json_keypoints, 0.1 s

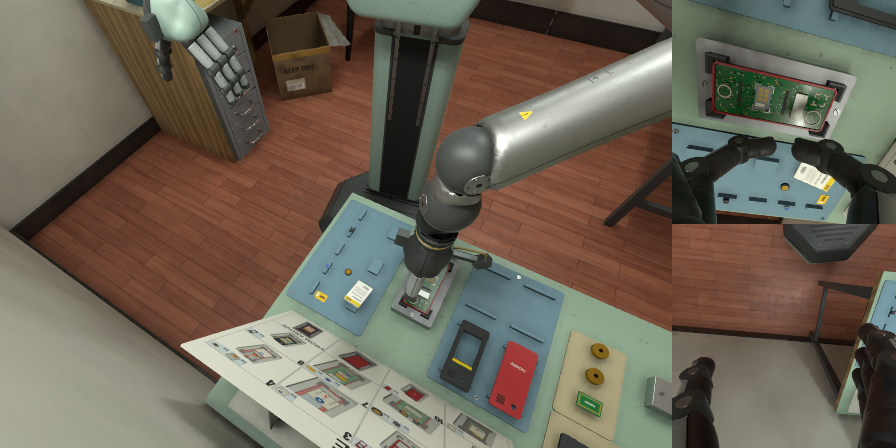R 401 -290 286, 0 0 -100, 0 100 0, 126, tips 0 -75 145, 23 74 147, 0 74 147, -23 74 147. L 527 161 50, 2 -5 -100, 100 -2 2, 12, tips 0 16 129, 23 -102 129, 0 -14 131, -23 -100 131. Base. Camera 825 151 660, -49 -23 -84, -36 93 -5
{"right": {"points": [401.2, -289.7, 406.5, 400.9, -362.7, 286.5, 401.0, -216.6, 286.5], "thumb": [0.0, -75.3, 145.1], "index": [23.0, 73.7, 146.7], "middle": [0.0, 73.7, 146.7], "ring": [-23.0, 73.7, 146.7]}, "left": {"points": [524.5, 167.8, 170.1, 543.1, 161.0, 50.7, 511.4, 161.6, 49.9], "thumb": [0.0, 15.5, 128.8], "index": [23.0, -102.5, 129.2], "middle": [0.0, -13.9, 130.8], "ring": [-23.0, -100.3, 131.2]}, "base": [0.0, 0.0, 0.000]}

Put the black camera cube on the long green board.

{"right": {"points": [401.3, -290.4, 406.3, 400.9, -363.3, 286.2, 401.1, -217.2, 286.4], "index": [23.0, 73.6, 146.8], "middle": [0.0, 73.6, 146.8], "ring": [-23.0, 73.6, 146.8]}, "left": {"points": [507.7, 137.3, 173.4, 526.2, 134.9, 53.8, 495.1, 127.1, 53.4], "thumb": [0.0, 15.3, 128.9], "index": [23.0, -102.0, 129.4], "middle": [0.0, -13.9, 130.6], "ring": [-23.0, -103.4, 128.2]}}
